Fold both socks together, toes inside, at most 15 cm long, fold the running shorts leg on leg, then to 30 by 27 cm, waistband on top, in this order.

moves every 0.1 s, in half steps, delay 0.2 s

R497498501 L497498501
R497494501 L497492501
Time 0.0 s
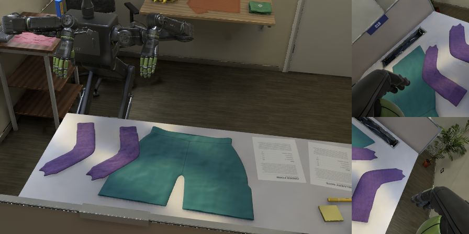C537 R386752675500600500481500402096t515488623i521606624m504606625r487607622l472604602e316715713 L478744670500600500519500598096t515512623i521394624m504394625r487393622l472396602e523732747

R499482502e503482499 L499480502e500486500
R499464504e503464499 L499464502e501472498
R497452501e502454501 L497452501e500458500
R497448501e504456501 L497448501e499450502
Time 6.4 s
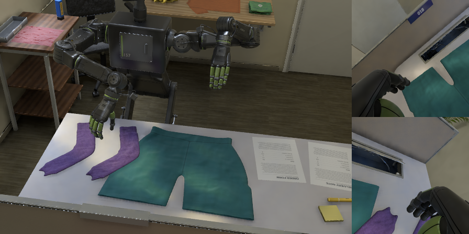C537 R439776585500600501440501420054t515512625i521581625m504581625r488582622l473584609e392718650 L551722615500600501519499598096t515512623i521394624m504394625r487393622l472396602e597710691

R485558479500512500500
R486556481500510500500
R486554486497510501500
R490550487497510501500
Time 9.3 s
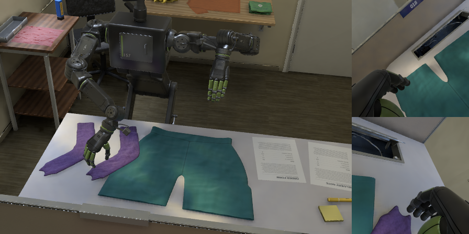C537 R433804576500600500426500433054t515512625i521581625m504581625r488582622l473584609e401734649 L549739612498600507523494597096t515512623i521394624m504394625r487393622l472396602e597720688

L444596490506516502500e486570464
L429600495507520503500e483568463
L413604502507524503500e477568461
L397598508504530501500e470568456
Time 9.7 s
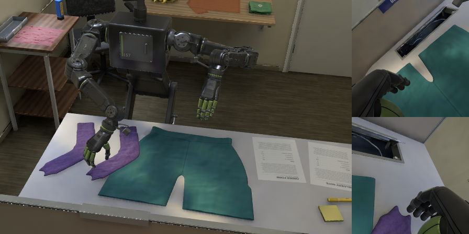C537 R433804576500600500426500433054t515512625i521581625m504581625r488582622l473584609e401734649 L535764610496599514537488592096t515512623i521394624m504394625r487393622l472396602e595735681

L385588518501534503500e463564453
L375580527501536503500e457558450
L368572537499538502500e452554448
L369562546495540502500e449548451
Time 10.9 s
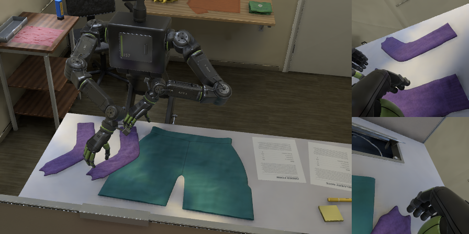C537 R433804576500600500426500433054t515512625i521581625m504581625r488582622l473584609e401734649 L463799642501600505595497532096t515512623i521394624m504394625r487393622l472396602e562763650

L462506545493522501500e471502482
L475504535496516500500e477502487
L484502524497510501500e486502492
L491500511
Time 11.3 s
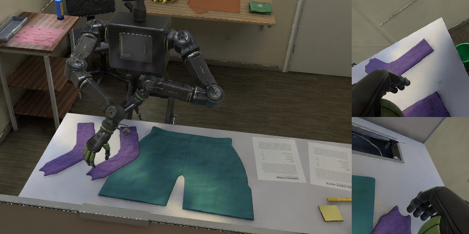C537 R433804576500600500426500433054t515512625i521581625m504581625r488582622l473584609e402734649 L456801650500600500598500518096t515512623i521394624m504394625r487393622l472396602e555764646

hold
L499498502500500500500
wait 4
L499498504
hold
hold
hold
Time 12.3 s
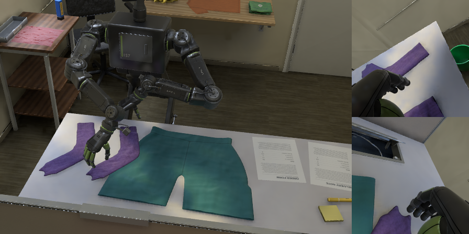C537 R433804576500600500426500433054t515512625i521581625m504581625r488582622l473584609e402734649 L455801651500600500599500517096t515512623i521394624m504394625r487393622l472396602e554764645

R499502502 L499504502t500489501i500511501m500512500r500512500l500509504
R499506502 L501510503
R499508502 L501514503t500486500i500513500m500512500r500511500l500506503
R499510502 L500516504t500488500i500511500m500512500r500512500l501508503
R499512502 L501518503t500487500i500512500m500512500r500512500l501514503
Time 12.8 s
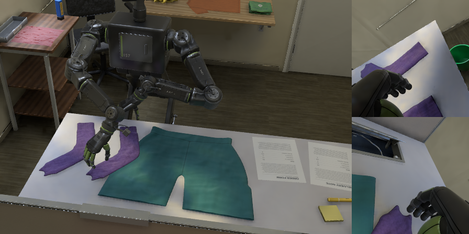C537 R432806576500600500426500433054t515512625i521581625m504581625r488582622l473584609e402735649 L456803651500600500599500517078t515500624i521407625m504406625r488405622l472404606e554765646

R500514500 L501520503t500493500i500510500m500511500r500512500l500511502
R500514500 L500520504t500495500i500505500m500505500r500505500l500506500
R499514502 L500520504t500496500i500503500m500503500r500503500l500502500
R499514502 L501520503t500492500i500504500m500502500
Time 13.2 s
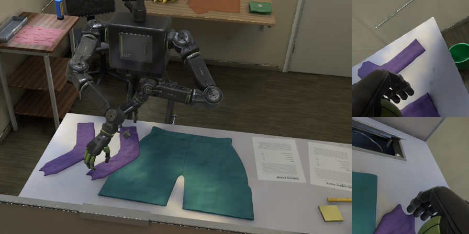C537 R433809576500600500426500433054t515512625i521581625m504581625r488582622l473584609e403737649 L456808652500600500599500517053t515488624i521420625m504420625r488419622l472417609e555767648

R499514502 L501520503t500498500i500501500l500501500
R499514502 L499518502
R499512502 L499516502
R497510503 L499514502
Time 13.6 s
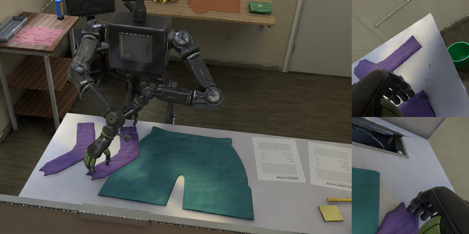C537 R433813576500600500426500433054t515512625i521581625m504581625r488582622l473584609e404740649 L456813652500600500599500517047t515484624i521422625m504421625r488420622l473419609e556769650

R497510503e500518504 L499512502
R499508502e502522505 L499510502
R499508502e505518504 L497508501
R499504502 L499506502
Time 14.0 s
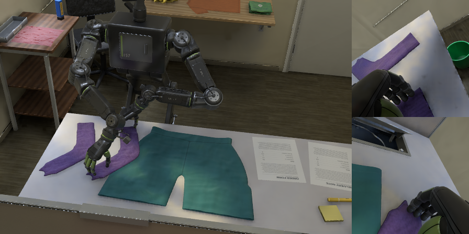C537 R432816576500600500426500433054t515512625i521581625m504581625r488582622l473584609e405743650 L456816652500600500599500517048t515485624i521422625m504421625r488420622l473419609e556770651

R499504502 L499504502
hold
hold
hold
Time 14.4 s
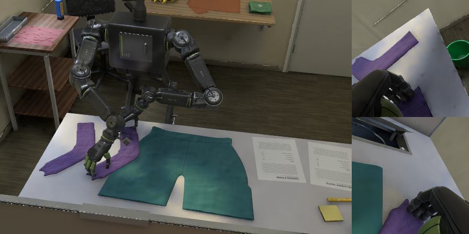C537 R433817576500600500426500433054t515512625i521581625m504581625r488582622l473584609e405744650 L456817652500600500599500517048t515485624i521422625m504421625r488420622l473419609e556770651

R499500504 L499500502
R499502504e502514501 L499502502
R499502502e504516501 L499504502
R499504502e503514503
Rm500501501
hold
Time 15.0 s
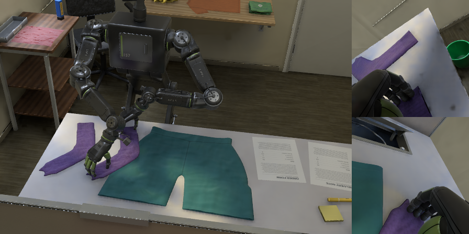C537 R433817576500600500426500433054t514512624i521581625m504581625r488582622l473584609e405746650 L456817652500600500599500517048t515485624i521422625m504422625r488420622l473419609e556770652

Rt501500500
L499500502
Lm500499500
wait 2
Rt501505500i500495500m500495500r500495500l500495500 Lt500495500i500505500m500505500r500505500l500506500
hold
Rt500505500i500495500r500495500l500495500 Li500505500m500505500r500505500l500506500
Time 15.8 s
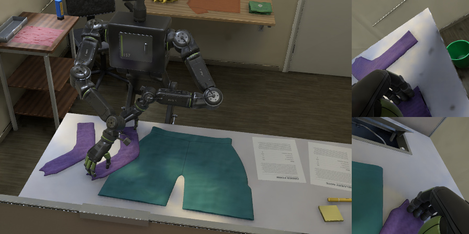C537 R433817576500600500426500433054t515512624i521581625m504581625r488582622l473584609e405746650 L456818652500600500599500517048t515485624i521422625m504421625r488421622l472419609e556770652

Rt500505500i500495500m500496500r500495500l500495500 Lt500496500i500505500m500505500r500505500l500506500
R499504504i500495500m500496500r500495500l500495500 Li500505500m500505500r500505500l500505500
Rt500505500i500495500m500496500r500495500l500495500 Lt500496500i500505500m500505500r500505500l500505500
Rt500505500i500496500m500496501r500495500l500495500 Lt500496500i500505500m500505500r500505500l500505500
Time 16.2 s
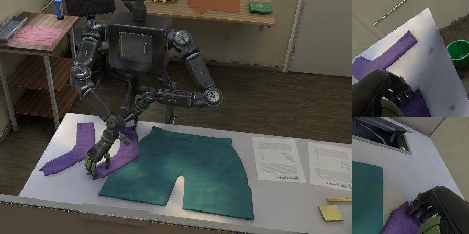C537 R433817576500600500426500432043t515516624i521574625m504575625r488575622l473576609e405746650 L456818652500600500599500517035t515479624i521429625m504428625r488428622l472428609e556770652

Rt500505500i500495500m500496501r500495500l500495500 Lt500496500i500505500m500505500r500505500l500505500
Rt501505500i500496500m500496500r500495500l500495500 Lt500496500i500505500m500505500r500505500l500505500
Rt501506500i500495500m500495500r500495500l500495500 Lt500495500i500505500m500505500r500505500l500505500
Rt501506500i500495500m500495500r500494500l500495500 Lt500495500i500505500m500505500r500505500l500505500
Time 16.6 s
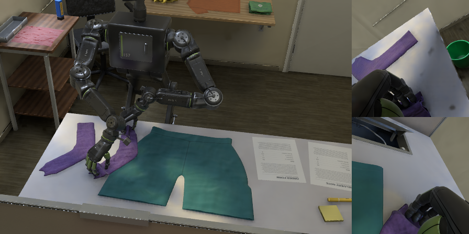C537 R433817576500600500426500432033t514520625i521568625m504568625r488567622l472569609e405746650 L456818652500600500599500517023t515474624i521436625m504435625r488435622l472435609e556770652

Rt500506500i500495500m500496500r500494500l500495500 Lt500495500i500505500m500505500r500505500l500505500
Rt500507499i500495500m500495500r500494500l500495500 L497500501t500495500i500505500m500505500r500506500l500505500
Rt500507499i500495500m500496500r500494500l500495500 Lt500495500i500505500m500505500r500506500l501505500
Rt501507500i500495500m500496500r500494500l500495500 Lt500495500i500505500m500505500r500506500l501505500
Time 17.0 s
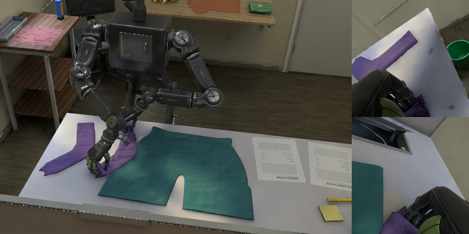C537 R433817576500600500426500432022t514525625i521562625m504562625r488560622l472562609e405746650 L456818652500600500599500517011t515468625i521442626m504441625r488442622l472442609e556770652

Ri500495500m500496500r500494500l500495500 Lt500495500i500506500m500505500r500506500l500505500
Rt501506500i500495500m500496500r500494500l500495500 Lt500495500i500506500m500506500r500506500l500505500
Rt501507500i500495500m500496501r500494500l500495500 Lt500494500i500507499m500506500r500506499l500504500
Rt501508500i500495500m500496501r500495499l501495500 Lt500492499m500506499
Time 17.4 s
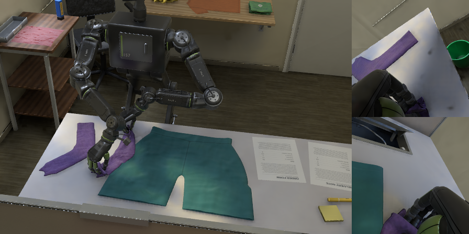C537 R433817576500600500426500432012t514530625i521556626m504557625r488553622l472557609e405746650 L456818652500600500599500517002t515464625i521447626m504447626r487448622l472447609e556770651

Rt501508499i500494499m500495500l501495500 Lt501486496i499508497m500504498
Rt501507499i500494499m500494500 Lt504468485i498518492m501508495l500501500
Rt501504499m500494500r500499500 Lt507453472i497528486m502513492
Rt502514496i499495498m500497498 Lt508450466i497531483m502515491
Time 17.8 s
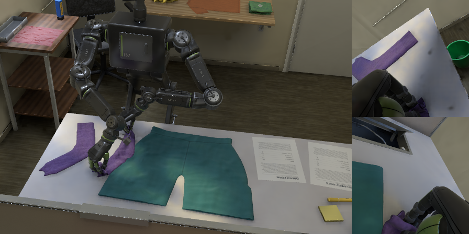C537 R433817576500600500426500432002t514534625i521551626m504552626r488548621l473550609e405746650 L456817652500600500599500517000t515463626i521448626m504450626r487452622l472451609e556770651

Rt504534486i498485493m501493495
Rt507549472i497477487m501489492 Lt509450467i496531482
Rt509553466i497474485m501487492
L499500502
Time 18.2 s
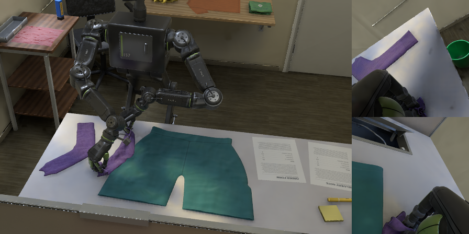C537 R433817576500600500426500432000t514535625i521548625m505549625r488547621l473549609e405746650 L456818652500600500599500517000t514461625i521448626m503451625r487453621l472451609e556770651

Rt509550467
Rt509551467i496472484m502486492
hold
hold
Ri496471483m502486492
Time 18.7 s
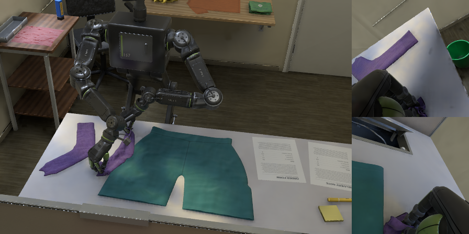C537 R433817576500600500426500432000t514538625i522550625m503549625r488547621l473549609e405746650 L456818652500600500599500517000t515460625i522448626m503451625r487453621l472451609e556770651

hold
Rm502486492
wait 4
R497502503
hold
R496502500
hold
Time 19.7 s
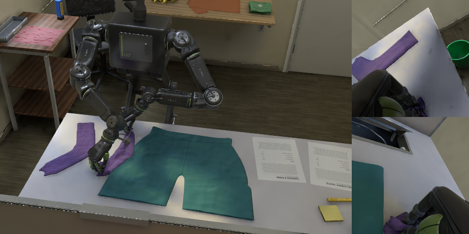C537 R433817576500600500426500432000t514538625i521550625m504549625r488547621l473549609e405746650 L456818652500600500599500517000t515460625i522448626m503451625r487453621l472451609e556770651

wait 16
R497492503 L499492502
R497482503 L499482502
R497474503500500500500 L497472503i495532482
R499470504 L497466503
R499464504 L497464503
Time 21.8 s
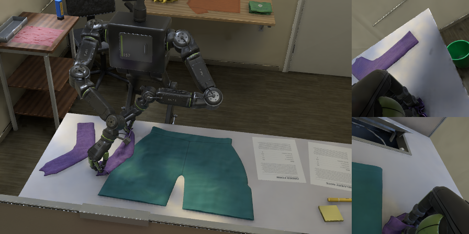C537 R432815576500600500426500433000t514538625i521550626m504549625r488547621l473549609e403745650 L456815652500600500599500517000t515460625i522448626m503451625r487453621l472451609e556769651

R499462504 L497464501
R499462502 L497462501
R497462501 L496460500
R495460502 L493460501
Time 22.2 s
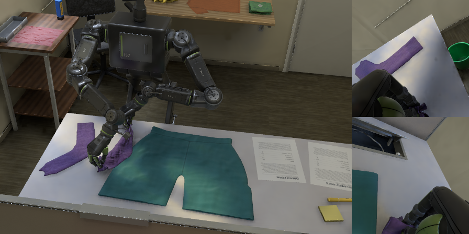C537 R432807576500600500426500432000t514538625i521550626m504549625r488547621l473549609e401740650 L456807651500600500599500517000t515460625i522448626m503451625r487453621l472451609e555767648

R488460502 L488458502
R480458503 L480458503
R471456503 L469456502
R462458502 L460458503
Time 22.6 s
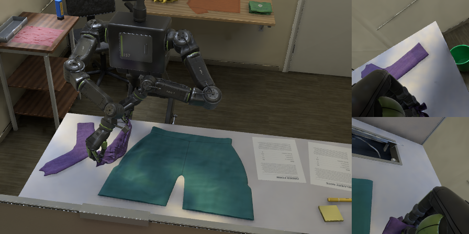C537 R431799576500600500426500432000t514538625i521550626m504549625r488547621l473549609e397736649 L454799651500600500599500517000t515460625i522448626m503451625r487453621l472451609e551764644

R456462502 L455462505
R454470503 L453470505e446486474
R453478505 L453478505
R457486504 L457488506
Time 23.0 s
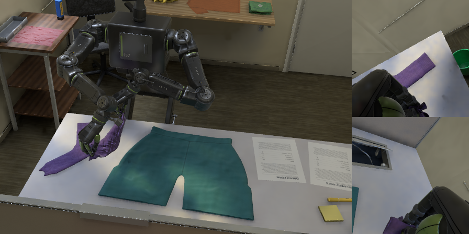C537 R423791576500600500426500432000t514538625i521550626m504549625r488547621l473549609e389731651 L445791652500600500599500517000t515460625i522448626m503451625r487453621l472451609e539761638

R460494503 L458494507
R460498503 L459498505
R459498505 L459500505
R459500505 L459500505
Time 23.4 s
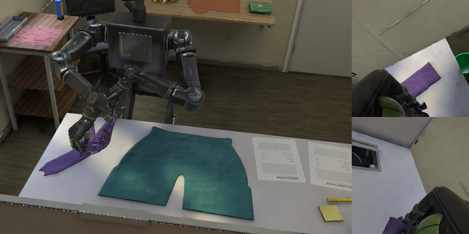C537 R413789577500600500426500432000t514538625i521550626m504549625r488547621l473549609e382730653 L436789653500600500599500517000t515460625i522448626m503451625r487453621l472451609e529761636

R461502506500498500500 L461500506
R464502505 L463502507
R464502505 L465504507500498500500
R468504504 L467504506
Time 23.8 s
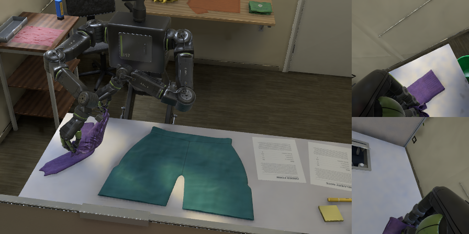C537 R403790578500600500427500432000t514538625i521550626m504549625r488547621l473549609e376730656 L426790653500600500599500517000t515460625i522448626m503451625r487453621l472451609e520762636

R470504505499498502500 L470504505
R474504505 L474504505
R481504503 L481504505499498502500
R490502503 L490502503
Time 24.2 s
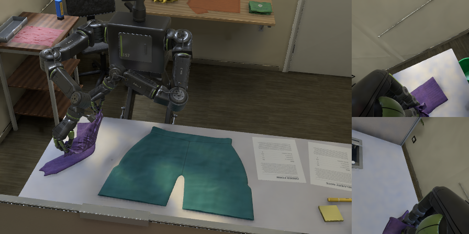C537 R397791579500600500427500431000t514538625i521550626m504549625r488547621l473549609e371730659 L419791654501600500598499517000t515460625i522448626m503451625r487453621l472451609e513762636

hold
hold
R504496501
hold
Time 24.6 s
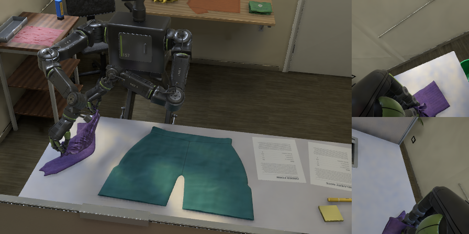C537 R394791579500600500428500431000t514538625i521550626m504549625r488547621l473549609e371730659 L417791654500600500598500518000t515460625i522448626m503451625r487453621l472451609e511763637

hold
R504496501 L503498503
R506496500 L506498502
hold
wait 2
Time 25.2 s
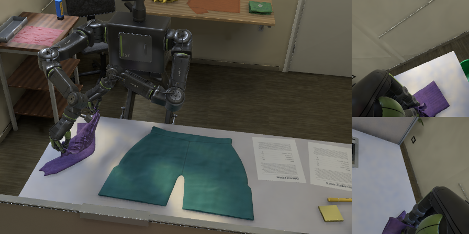C537 R395791579500600500428500431000t514538625i521550626m504549625r488547621l473549609e371730659 L417791654500600500598500518000t515460625i522448626m503451625r487453621l472451609e512763637

R504502501 L501502503
R506508502 L502508501
R507512503 L504514501
R506514502500500500500 L504516501
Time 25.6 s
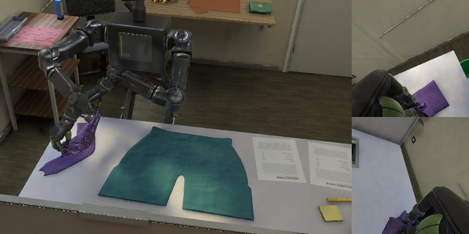C537 R396793579500600500428500431000t514538625i521550626m504549625r488547621l473549609e371731659 L418793654500600500598500518000t515460625i522448626m503451625r487453621l472451609e512763637

R506516502 L504518501
R506516502 L504520501
R505518504 L502520501
R505520504 L502520501
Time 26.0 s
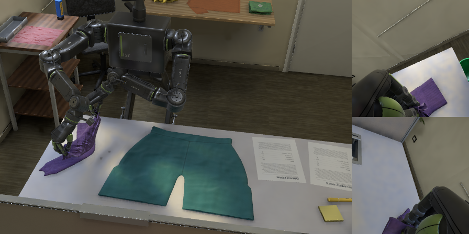C537 R396796579500600500428500431000t514538625i521550626m504549625r488547621l473549609e372732659 L418797654500600500598500518000t515460625i522448626m503451625r487453621l472451609e513765638

R505520504 L503522499
R502520505 L502524501
R500522506 L497522501
R497522507 L493522501
